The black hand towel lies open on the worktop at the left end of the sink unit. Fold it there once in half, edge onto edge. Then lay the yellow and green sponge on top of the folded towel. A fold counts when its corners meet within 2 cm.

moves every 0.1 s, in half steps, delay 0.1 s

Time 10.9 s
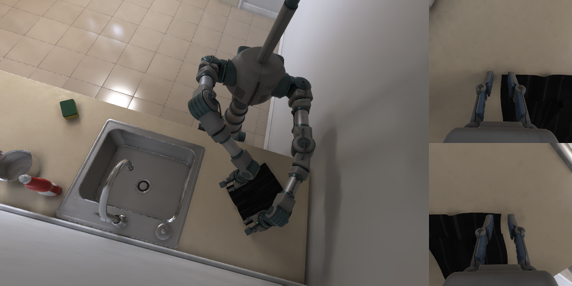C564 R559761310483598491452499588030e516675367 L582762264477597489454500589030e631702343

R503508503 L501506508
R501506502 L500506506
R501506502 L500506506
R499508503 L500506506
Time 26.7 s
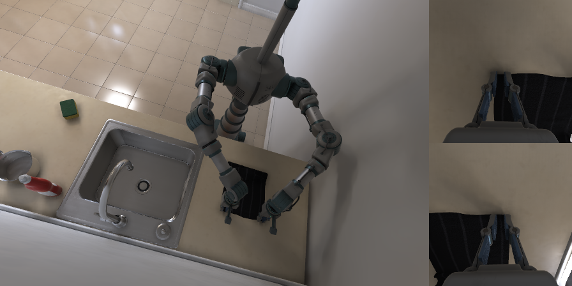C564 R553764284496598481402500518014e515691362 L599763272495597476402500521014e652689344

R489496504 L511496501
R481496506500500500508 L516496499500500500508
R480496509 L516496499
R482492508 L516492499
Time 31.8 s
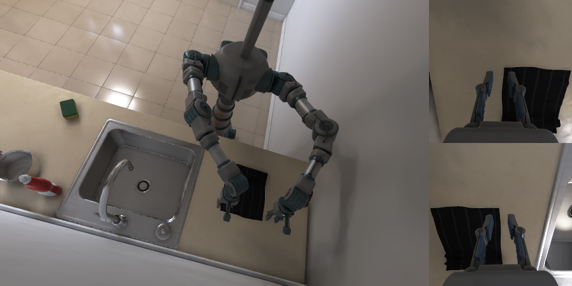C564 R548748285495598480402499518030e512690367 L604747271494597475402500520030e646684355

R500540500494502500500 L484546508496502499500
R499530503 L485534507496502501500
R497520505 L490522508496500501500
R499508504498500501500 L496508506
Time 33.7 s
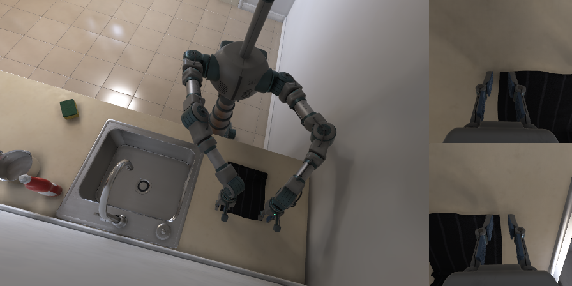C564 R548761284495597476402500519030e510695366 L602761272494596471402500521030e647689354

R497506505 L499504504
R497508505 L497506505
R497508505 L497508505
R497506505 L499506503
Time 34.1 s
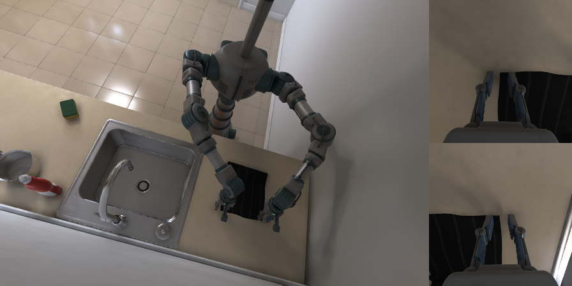C564 R548763284495597476402500519030e510696366 L602763272494596471402500521030e647690353

R497506505 L499506503
R497506505 L499506503
R497494505 L499496503
hold
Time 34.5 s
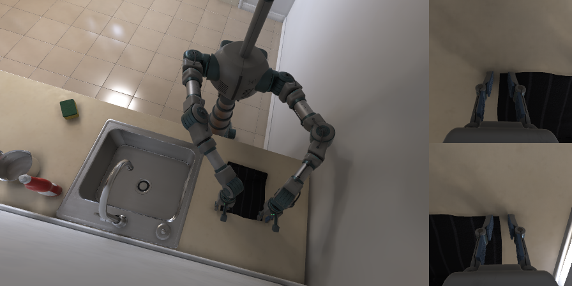C564 R548764284495597476402500519030e510696366 L602764272494596471402500521030e647691353

R499494503
hold
hold
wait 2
R497500503 L499498503
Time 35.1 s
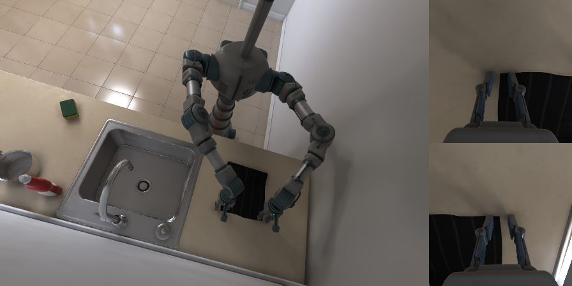C564 R549764284495597476402500519030e510696366 L602764272494596471402500521030e647691353

R497502503 L499500503
R499504503 L499502503
R499504503
R497504503 L498504501
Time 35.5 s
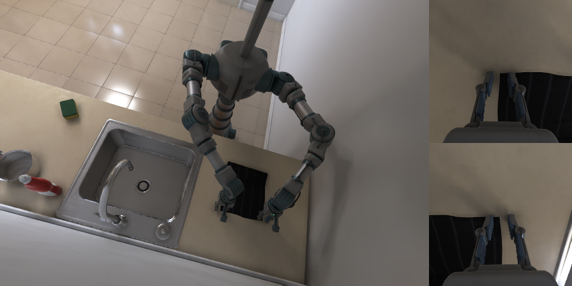C564 R549765284495597476402500519030e511698366 L602764272494596471402500521030e647691353

R496504501500500500492 L498504501500500500492
R500504500 L494504502
R504504501500500500487 L492504503499500498484
R507504502 L492504503
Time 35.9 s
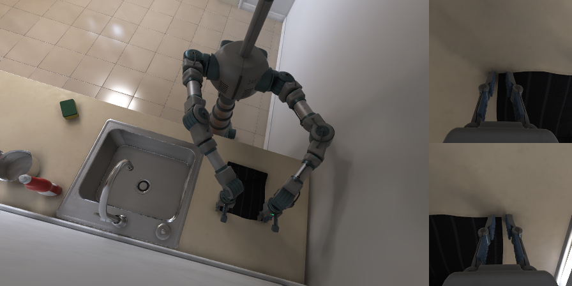C564 R549765284496597476402500519015e512698366 L600764272493595471402500521014e647691353

R505504503500500500485 L494504502499500498485
R507504502 L492504503
R507504502 L493504504
R505504503 L491504505
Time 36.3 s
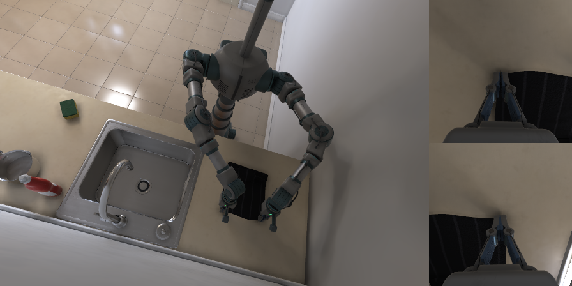C564 R551765283496597476402500519000e513699366 L599764272494595471402500521001e646691353

R505504503 L491506503
hold
hold
hold
R501496502500500500510
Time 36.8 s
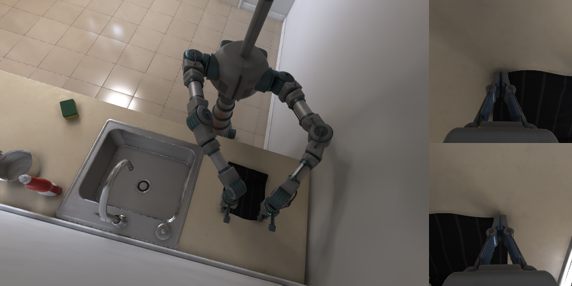C564 R552765283495597476402500519000e515700366 L598764273494595470402500521001e645691352

R499488503500500500530
R491478505
R484472508
R485476505
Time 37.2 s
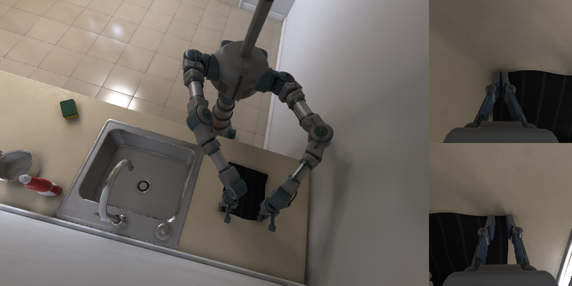C564 R552763283495597476402500519031e515699366 L598764273494595471402500521001e645691353

R491486505
R496492506
hold
hold
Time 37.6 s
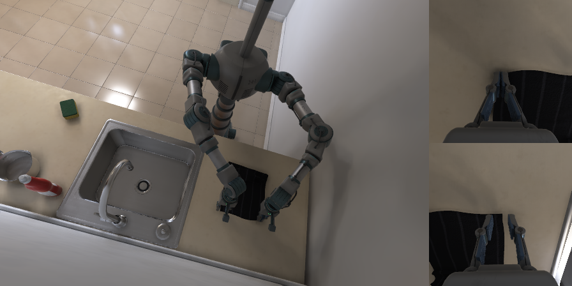C564 R550760284495597476402500519030e512696366 L598764273494595470402500521001e645691353

hold
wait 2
R498500501
hold
hold
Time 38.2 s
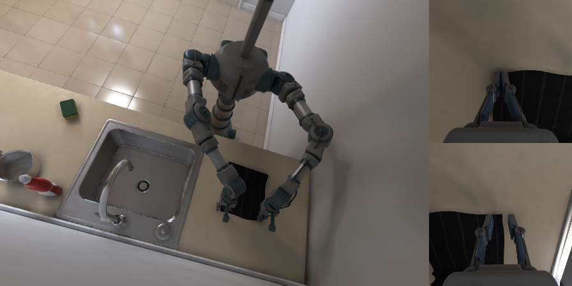C564 R550760283495597476402500519030e512696366 L598764273494595470402500521001e645691353

hold
R497500503
R497504503
R499506503
R499508504
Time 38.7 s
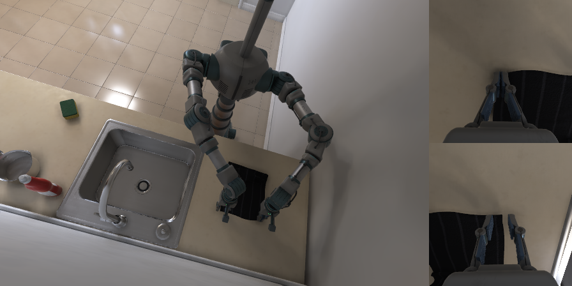C564 R550761283495597476402500519030e512697366 L598764273494595470402500521001e645691353

R499508504
R499508503
R499508503
R499508504
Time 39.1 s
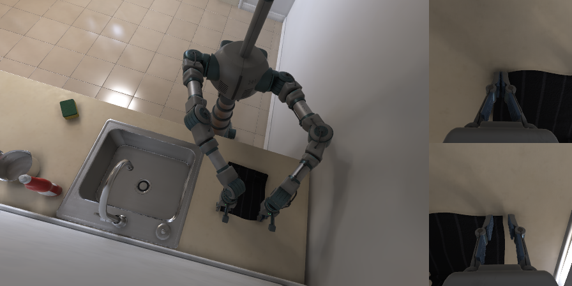C564 R550764283495597476402500519030e513698366 L598764273494595470402500521001e645691353

R497508503
R497508503
R497508503
R497498503 L499498503
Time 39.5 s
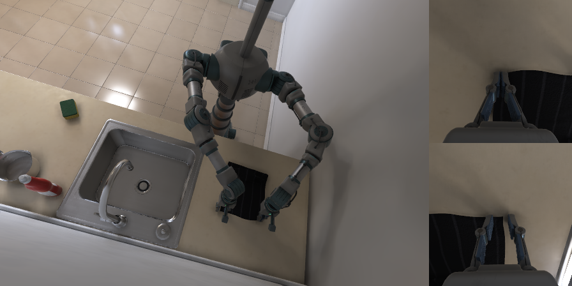C564 R550765283496597476402500519030e513699366 L598764273494595470402500521001e645691352

hold
L498498501
hold
hold
hold
